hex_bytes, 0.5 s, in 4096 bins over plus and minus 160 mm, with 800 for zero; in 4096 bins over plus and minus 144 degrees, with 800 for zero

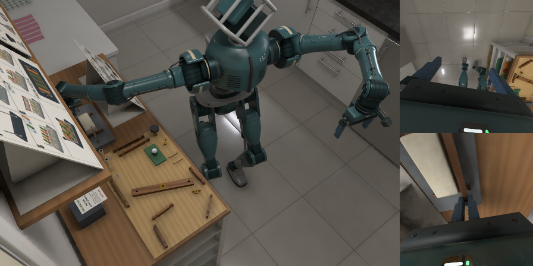R -608 1323 1069, -10 98 15, -82 0 -57, 9. L 554 1011 751, 0 100 0, -93 0 -37, 110. Base. Camera 1403, 1 81 59, 100 -1 0

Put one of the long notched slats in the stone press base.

838807923800800800FF5800800800800800800000800800800
